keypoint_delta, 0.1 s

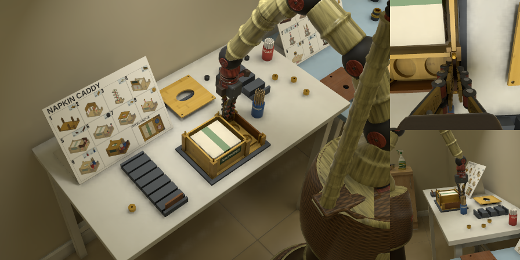R 123 1376 1296, 0 100 0, -63 0 78, 5. Base. Camera 1447, 0 75 66, 100 0 0

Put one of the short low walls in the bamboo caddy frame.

R500509500496500504502500496 B500500500
